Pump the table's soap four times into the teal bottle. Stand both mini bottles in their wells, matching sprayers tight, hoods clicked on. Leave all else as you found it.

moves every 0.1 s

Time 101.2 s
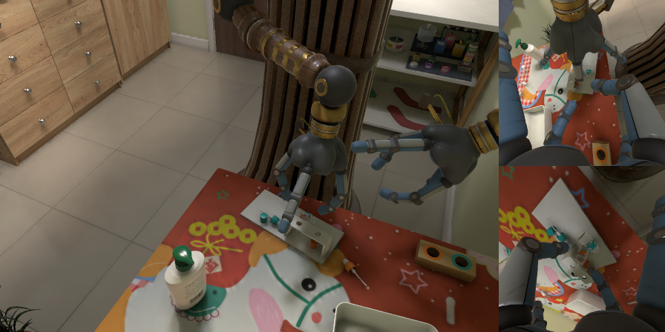C544 R535668396486596476588500452069t500453678i646500658m500541677r354500658e492591502 L573641388426567510494479598046t500537679i646500657m500471679r354500657e663565474

Rt500500501i500500499m500505502r500500499 Lt500489500m500503500
Ri503500498m500509503r497500498 Lt500493496i497500502m500514494r503500502
Ri505500497r495500497 Lt500498500i500500499m500501500r500500499
Ri502500499r498500499 Lt500495498i499500501m500507497r501500501
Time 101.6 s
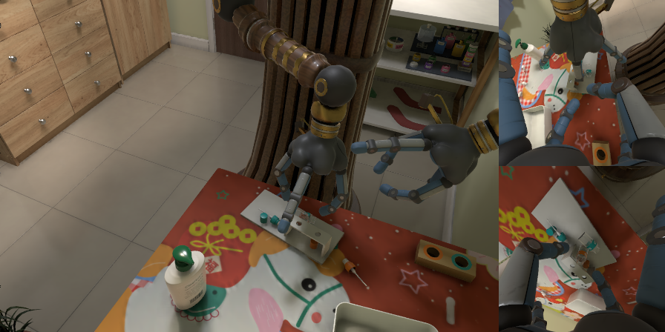C544 R535668396487596476588500452072t500454679i647500657m500545679r353500657e492591502 L573641388426567510494479598028t500527677i644500658m500479677r356500658e663565474

Lt500487495i496500503m500515492r504500503
Lt500500501i501500499m500496502r499500499
hold
Li504500497m500487506r496500497
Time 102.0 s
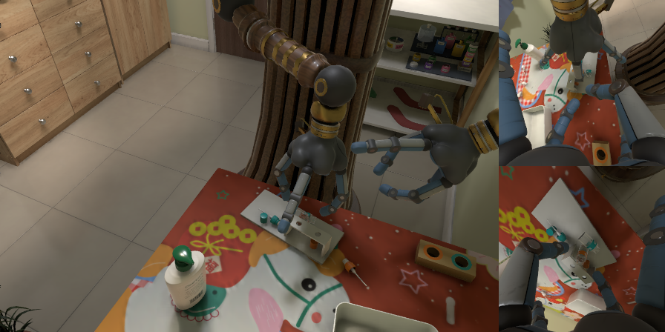C544 R535668396487596476588500452073t500453679i646500658m500546679r354500658e492591502 L573641388426567510494479598027t500524678i645500658m500478678r355500658e663565474

R500499502 L499498502
hold
hold
R500500502500499500500
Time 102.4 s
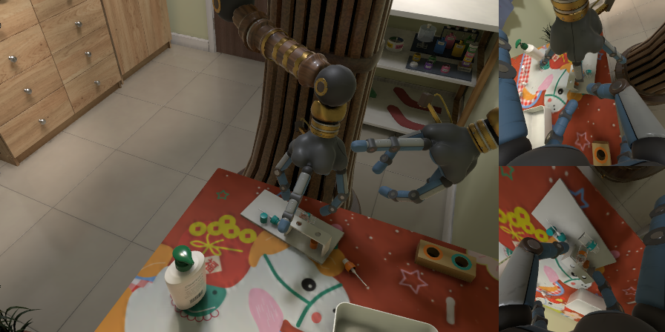C544 R536668396487596476588500452073t500453679i646500658m500546679r354500658e492591503 L573641389426567510494479598032t500526679i646500657m500475679r354500657e663565474

R501507504
R502514507
R503519508499499500500
R502522507
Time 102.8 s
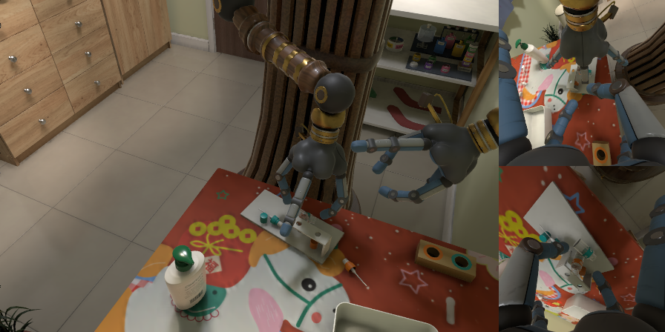C544 R537674398487596476588500453073t500453679i646500658m500546679r354500658e492591504 L573641389426567510494479598032t500526679i646500657m500475679r354500657e663565474

R501520504500499500500
R500517502
R500513501
R499509500
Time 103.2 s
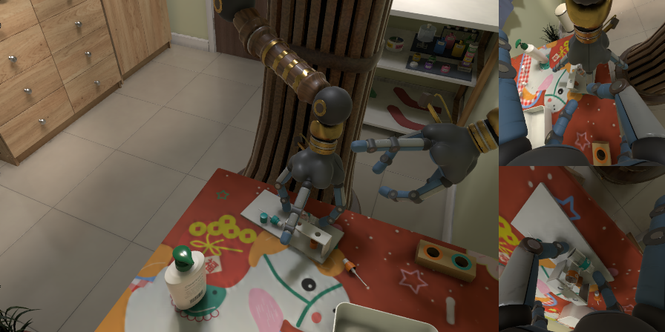C544 R537682399487596476589500454073t500453679i646500658m500546679r354500658e492591502 L573641389426567510494479598032t500526679i646500657m500474679r354500657e663565474

hold
hold
Rt500504500m500497500
Rt500506500m500495500
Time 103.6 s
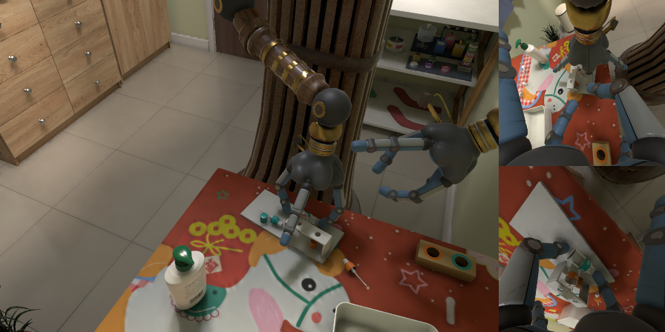C544 R537683399487596476589500454070t500455679i646500658m500545679r354500658e492591502 L573641389426567510494479598032t500526679i646500657m500474679r354500657e663565474

R500500501
Rt500506500m500495500
Rt500506500m500495500
Rt500506500m500495500
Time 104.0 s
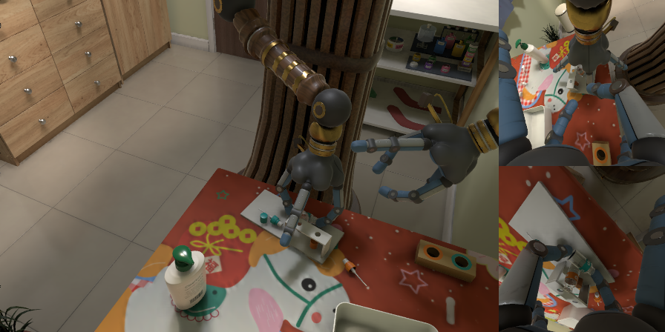C544 R537683399487596476589500454057t500463679i646500658m500539679r354500658e492591502 L573641389426567510494479598032t500526679i646500657m500474679r354500657e663565474

Rt500506500m500495500
Rt500501499m500499499
Rt500504498i499500501m500494498r501500501
Rt500507497i496500504m500489496r504500504
R500498501t500509496i491500507m500487495r509500507
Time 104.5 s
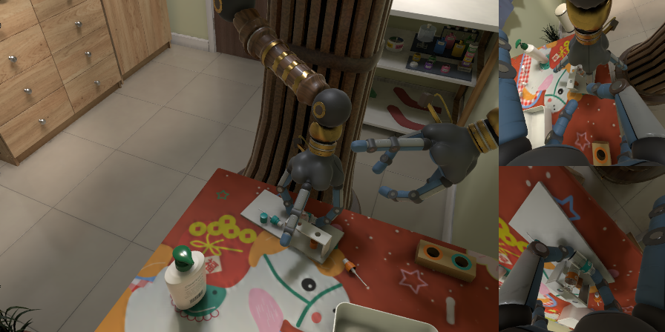C544 R537683399487596476589500454053t500465679i643500660m500537679r357500660e492591502 L573641389426567510494479598032t500526679i646500657m500475679r354500657e663565474

R500494502i491500507r509500507
R500489502i492500506r508500506
R500484502t500508497i492500506r508500506
R500481502i492500505r508500505
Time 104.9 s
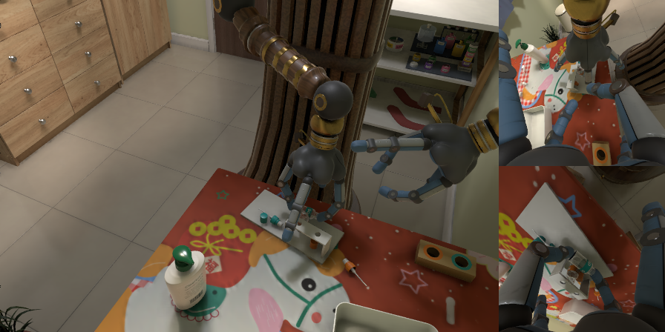C544 R537679399487596475589500454052t500466678i634500667m500537679r366500667e492591503 L573641389426567510494479598032t500526679i646500657m500474679r354500657e663565474

R500483503i492500505r508500505
R500487503i492500505r508500505
R500492502i492500505r508500505
hold
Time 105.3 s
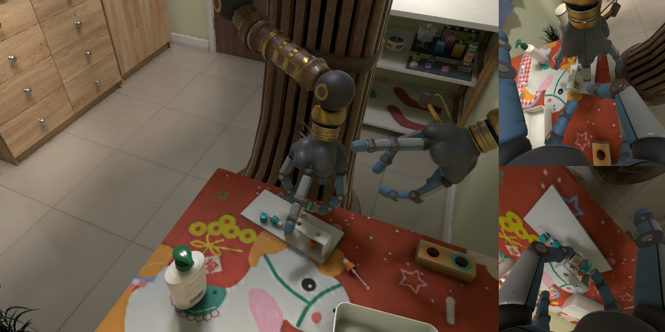C544 R537673400487596476589500454052t500466679i623500674m500537679r377500674e492591505 L573641389426567510494479598032t500526679i646500657m500474679r354500657e663565474

hold
hold
R499491501499499498500
R498484501499499496500
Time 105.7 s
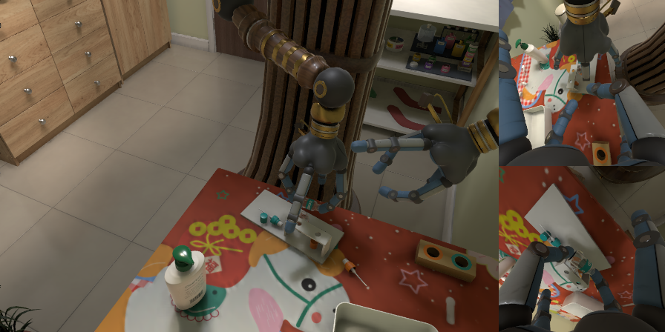C544 R537670399489596475589498455052t500466679i621500675m500537679r379500675e491591506 L573641388426567510494479598032t500526679i646500657m500474679r354500657e663565474

R496484501498499492500
R495487499496498487500
R492488498495497483500
R490487497495496480500
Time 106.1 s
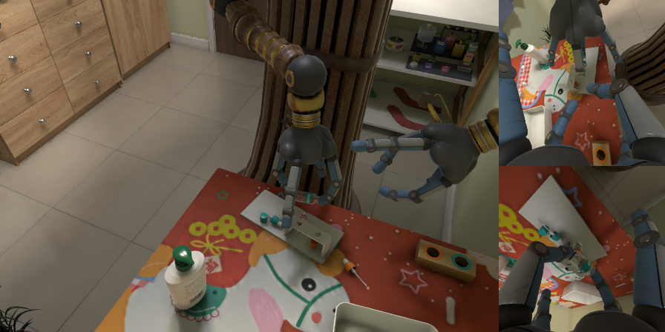C544 R535664398511595470588477459052t500466679i621500675m500537679r379500675e488593515 L573641389426567510494479598032t500526679i646500657m500474679r354500657e663565474

R488487496495496479500
R487488496495496479500
R487488495494496479500
R487488495494496479500 L498499501
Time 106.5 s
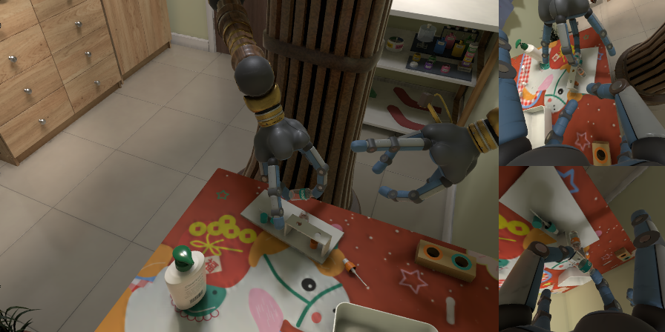C544 R531659396542583464578447467052t500466679i621500675m500537679r379500675e486594524 L573641389426567510494479598032t500526679i646500657m500474679r354500657e663565474

R487488495495496479500 L488497501
R487489495496496479500 L476495501
R487489495496496480500 L465494501
R488490495496496481500 L459493501500499500500e489509489
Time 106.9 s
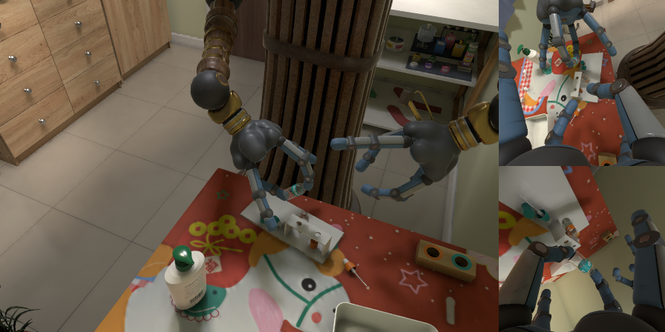C544 R526653393567564462560424476052t500466679i621500675m500537679r379500675e484594523 L561639388426567510494479598032t500526679i646500657m500474679r354500657e660567472

R491491497497497483500 L457491501e488509488
R492491497497497486500 L460492501500500500500e487511488
R494493498497497488500 L465494501e486511490
R494494498498498490500 L472497501e488509492
